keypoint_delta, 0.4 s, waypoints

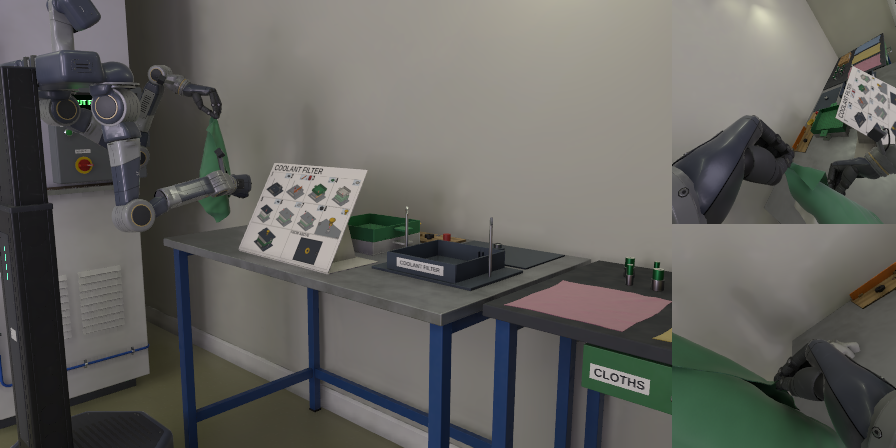R -360 225 2153, -42 18 89, 90 0 43, 0, tips 14 46 125, 22 52 126, 4 50 127, -13 47 122, -28 49 109. L -412 -7 2137, 42 91 -4, -90 42 10, 0, tips 17 -46 120, 22 -52 126, 5 -42 123, -12 -47 122, -27 -49 109. Base. Camera 1270, 0 17 99, 100 1 0

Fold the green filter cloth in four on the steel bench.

R508492488t508546471i497476487m502485491r500500500l500500500 L500500499501500502501500501t504471480i495528485m500508495 B500500500
